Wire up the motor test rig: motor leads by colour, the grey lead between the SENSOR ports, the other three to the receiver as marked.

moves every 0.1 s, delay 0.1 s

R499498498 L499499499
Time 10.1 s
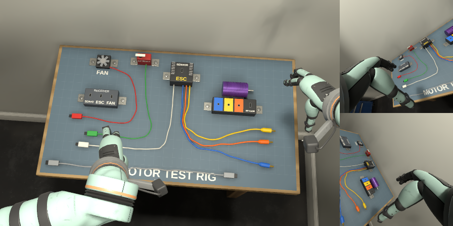C572 R559671310500600500474500596081t513490603i518589604m503590605e624644244 L471686287500600500526500404081t513510603i518411604m503410605e408649235

B499502495
L500498498 B496509481
R499498498 B492517464
B489524450
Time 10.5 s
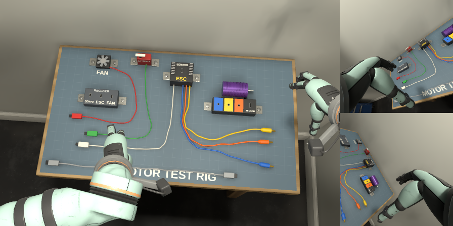C572 R563672307500600499478501597081t513490603i518589604m503590605e624643240 L474686288500600499522499403081t513510603i518411604m503410605e408649236

B488528441
B487529438
B488527442
B490522452
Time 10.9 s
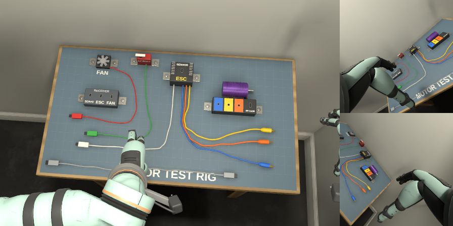C572 R573671287500600500495500600081t513490603i518589604m503590605e624643213 L482686284500600500505500400081t513510603i518411604m503410605e409649246

B493515466
B497507484
hold
hold
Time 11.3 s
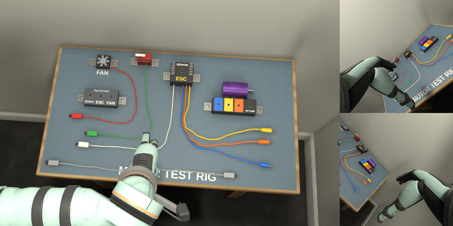C572 R578671278500600500504500600081t513490603i518589604m503590605e621643196 L487686283500600500496500400081t513510603i518411604m503410605e412649252

hold
hold
hold
hold
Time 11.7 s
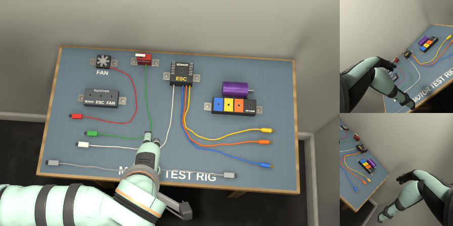C572 R578671278500600500504500600081t513490603i518589604m503590605e621644196 L487686283500600500496500400081t513510603i518411604m503410605e412649252

hold
hold
hold
hold
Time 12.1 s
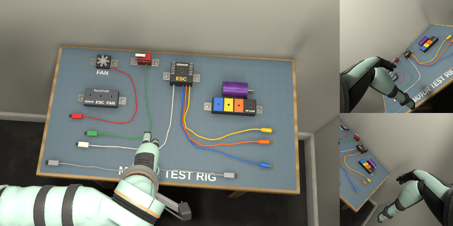C572 R578671278500600500504500600081t513490603i518589604m503590605e621644196 L487686283500600500496500400081t513510603i518411604m503410605e412649252

R499502499e501508505 L499503499e500499499
R499511500e503521510 L499511500e500500498
R499520502499500500500e505533514 L499519501499500500500e500506500
R499525502e505537513 L499524502e500511502
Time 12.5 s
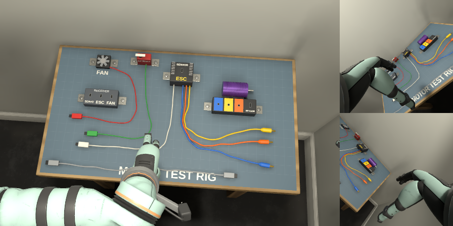C572 R578675278500600500504500600081t513490603i518589604m503590605e622648198 L487690283500600500496500400081t513510603i518411604m503410605e412649251

R500526501e505537511 L499526501e500514503
R499522499e504534509 L499522499e500514503
R499517497e503531509 L499518497e500514503
R498516497e502530510 L499517497e500514503
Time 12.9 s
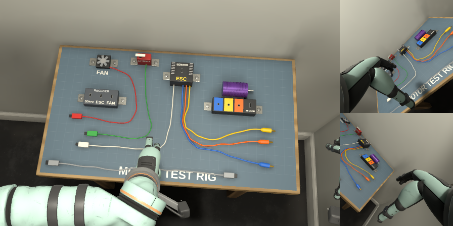C572 R578687280500600499504501600081t513490603i518589604m503590605e624664202 L487702284500600499496499400081t513510603i518411604m503410605e411654252

R499516497e502530510 L499515498e500514503
R499512497e502530511 L499512498e500513502
R499505497501500500500e501525511 L499506497501500500500e500508499
R499498496e500513507 L499498496e500501497
